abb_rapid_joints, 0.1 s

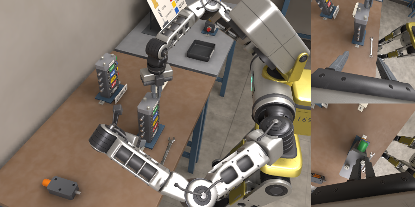R joints 121 9 -115 83 -56 77 123, 451 -6 1063, 0 0 -100, -87 -49 0, 12. L joints 72 47 -46 72 -69 106 -72, 489 244 1081, -14 -65 -75, -98 22 0, 79. Torso joints 424. Base. Camera 289 853 1856, 14 -71 -69, -98 -19 0
T_ROB_R: MoveAbsJ [121.5,9.0,-115.3,82.9,-55.7,76.9,123.5], vmax, fine, tool0;
T_ROB_R: g_MoveTo 12.1;
T_ROB_L: MoveAbsJ [72.3,47.2,-46.2,71.8,-68.8,106.0,-71.7], vmax, fine, tool0;
T_ROB_L: g_MoveTo 78.9;
Set_torso [423.6];
Set_base [0.0,0.0,0.0];

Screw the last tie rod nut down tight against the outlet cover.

T_ROB_R: MoveAbsJ [124.0,7.7,-118.9,83.0,-52.1,74.6,147.7], vmax, fine, tool0;
T_ROB_R: g_MoveTo 0.1;
Set_base [0.1,0.0,0.0];
